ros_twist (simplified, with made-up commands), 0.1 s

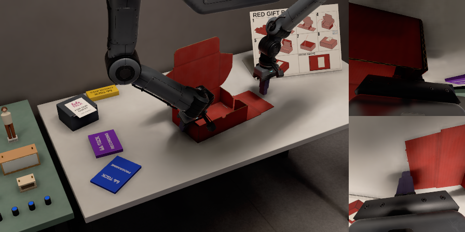R 292 -352 34, 1 1 -100, -24 97 0, 0. L 201 40 23, 46 11 -88, -24 97 0, 13. Base. Camera -1036 553 1045, 76 -29 -59, -36 -93 -1

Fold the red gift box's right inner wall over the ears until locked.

right_twist: {linear: {x: 0.001, y: 0.004, z: -0.053}, angular: {x: -0.04, y: 0.07, z: -0.01}}
right_gripper: {position: 0.000}
left_twist: {linear: {x: 0.000, y: 0.000, z: 0.000}, angular: {x: 0.00, y: 0.00, z: 0.00}}
left_gripper: {position: 0.004}
cmd_vel: {linear: {x: 0.000, y: 0.000}, angular: {z: 0.00}}
